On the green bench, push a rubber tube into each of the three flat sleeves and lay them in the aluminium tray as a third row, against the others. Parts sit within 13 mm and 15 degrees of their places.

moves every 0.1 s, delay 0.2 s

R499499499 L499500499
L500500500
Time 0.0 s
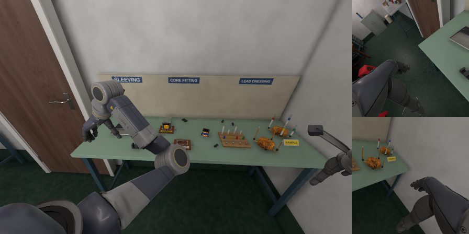C531 R622596313503598518591489541096t515488623i521606624m504606625r487607622l472604602e629575226 L426589354509599508599492487096t515512623i521394624m504394625r487393622l472396602e497588319 E521531

L502502503501501500500
L507504507502503500500e510501493
L513507511504505501500e515502488
L520510516506506501500e519505483
L526513520507508501500e523506478
L533516522509509500500e526505473
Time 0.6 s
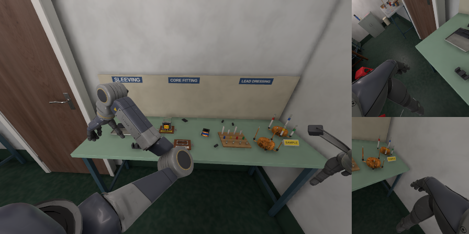C531 R622596313503598518591489541096t515488623i521606624m504606625r487607622l472604602e629575226 L431592358509599511598493482096t515512623i521394624m504394625r487393622l472396602e503589315 E521531

L540518522511510500500e527508467
L546519521512510499500e528506462
L551519519512510498500e527505458
L556520516513511497500e523508455
L559520511514511495500e519509452
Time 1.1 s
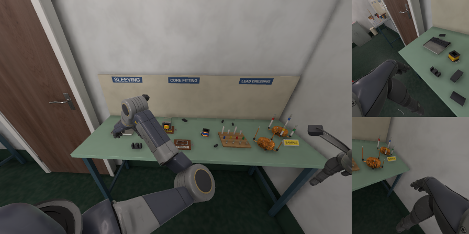C531 R622596313503598518591489541096t515488623i521606624m504606625r487607622l472604602e629575227 L456602372514594530592498461096t515512623i521394624m504394625r487393622l472396602e518592296 E521531

L559519505513510494500e516508450
L558518499513509493500e512507449
L555516494512508493500e507508451
L551514490511507493500e503507453
L546513487510507492500e500505456
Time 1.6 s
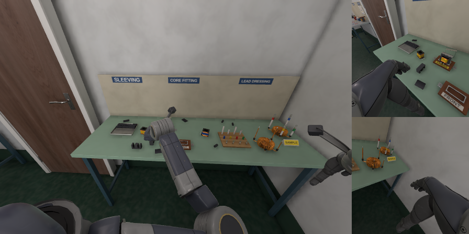C531 R622596313503598518591489541096t515488623i521606624m504606625r487607622l472604602e628575227 L486612375529584546584501446096t515512623i521394624m504394625r487393622l472396602e525597268 E521531

L539511485510506492500e497505460
L532508485508505493500e495506466
L526506486506504494500e495504473
L519504488505504495500e495503479
L513503490504503497500e496501484
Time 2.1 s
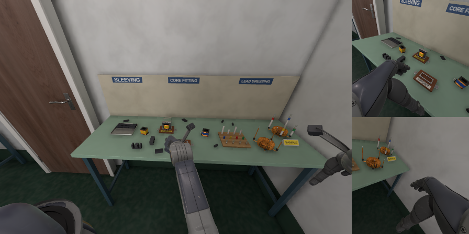C531 R622596314503598518591489541096t515488623i521606624m504606625r487607622l472604602e628575227 L510617369545569556578500437096t515512623i521394624m504394625r487393622l472396602e524600247 E521531

L507502494502501498500
L502501497
hold
hold
hold
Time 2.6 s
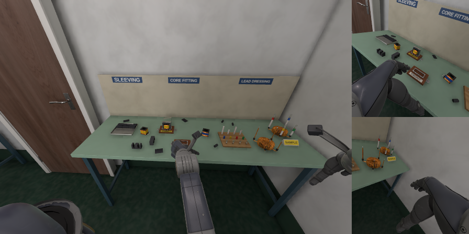C531 R622596314503598518591489541096t515488623i521606624m504606625r487607622l472604602e628575227 L515618365550565558576500435096t515512623i521394624m504394625r487393622l472396602e523600242 E521531

hold
hold
L498499499
hold
L498499499
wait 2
Le497507502
Le490523504
L498499500e482536508
Le478540511
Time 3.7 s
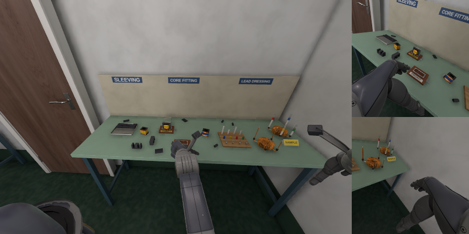C531 R622596314503598518591489541096t515488623i521606624m504606625r487607622l472604602e628575227 L515618365550565558576500435096t515512623i521394624m504394625r487393622l472396602e520605243 E521531

Le476538513
Le474535515
Le473532516
Le473528518
Le474525519
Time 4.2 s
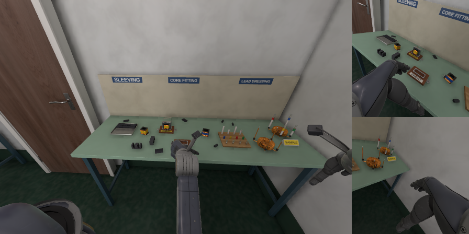C531 R622596314503598518591489541096t515488623i521606624m504606625r487607622l472604602e628575227 L515618365550565558576500435096t515512623i521394624m504394625r487393622l472396602e507625250 E521531

Le474521519
Le475518519
Le477515518
Le478513518
Le479511518
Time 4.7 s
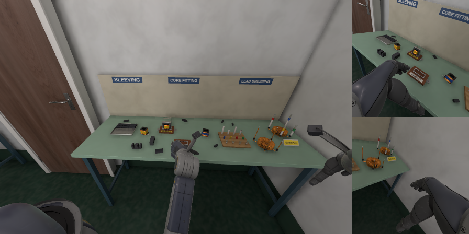C531 R622596314503598518591489541096t515488623i521606624m504606625r487607622l472604602e629576227 L515618365550565558576500435096t515512623i521394624m504394625r487393622l472396602e493636260 E521531

Le480508517
Le482506515
Le483505515
Le484505515
Le484504514
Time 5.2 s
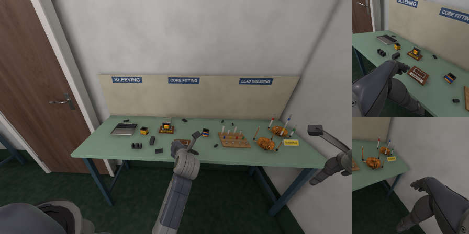C531 R622596314503598518591489541096t515488623i521606624m504606625r487607622l472604602e629575227 L515618365550565558576500435096t515512623i521394624m504394625r487393622l472396602e482641269 E521531

Le485503514
Le486502513
Le489501510
hold
hold
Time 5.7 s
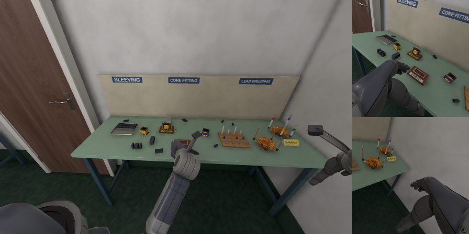C531 R622596313503598518591489541096t515488623i521606624m504606625r487607622l472604602e629575227 L515618365550565558576500435096t515512623i521394624m504394625r487393622l472396602e474642276 E521531

hold
R499495499e500496501 L499495499e500496500
R499488500e500489501 L499488499e500489500
R498480500e500482501 L499481500e501482500
R498477499e500479501 L499478500e501479501
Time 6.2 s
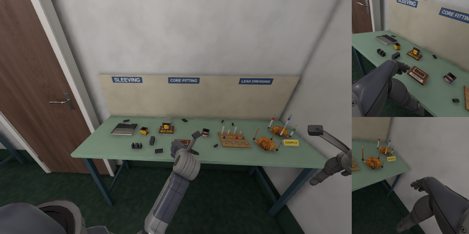C531 R622595313503598518591489541096t515488623i521606624m504606625r487607622l472604602e628575227 L515618365550565558576500435096t515512623i521394624m504394625r487393622l472396602e474642276 E521531

R498479499e500480500 L499479499e499479500
R499485499e500485500 L499485499e498484499
Le499493499
hold
hold
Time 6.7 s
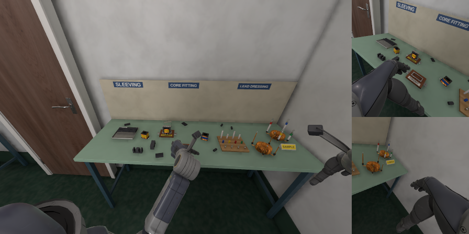C531 R622596314503598518591489541096t515488623i521606624m504606625r487607622l472604602e629576227 L515618365550565558576500435096t515512623i521394624m504394625r487393622l472396602e474642276 E521531

hold
hold
L498499499
B504501502
B511503505
B520505508
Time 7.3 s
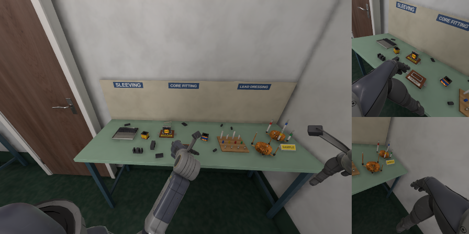C531 R622596313503598518591489541096t515488623i521606624m504606625r487607622l472604602e629576228 L515618365550565558576500435096t515512623i521394624m504394625r487393622l472396602e474642277 E521531

B527506511
B533508515
B539509517
B544511519
B549512523
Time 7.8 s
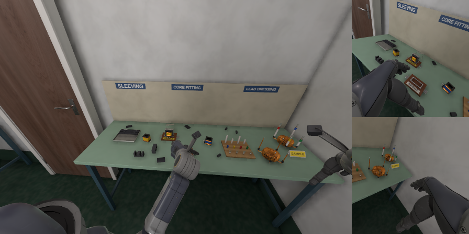C531 R622596314503598518591489541096t515488623i521606624m504606625r487607622l472604602e629576226 L515619365550565558576500435096t515512623i521394624m504394625r487393622l472396602e474642275 E521531

B553513523
B555513523
B557514525
B558515526
B558515526
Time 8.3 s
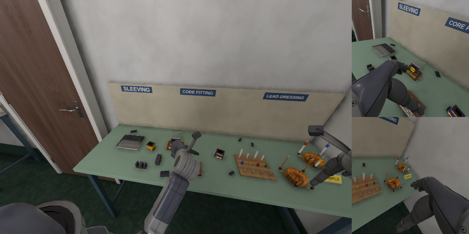C531 R622596314503598519591489541096t515488623i521606624m504606625r487607622l472604602e628576232 L515618366550565558576500435096t515512623i521394624m504394625r487393622l472396602e473642280 E521531

B557515525
B555514524
B552513523
B549512521
B545511519
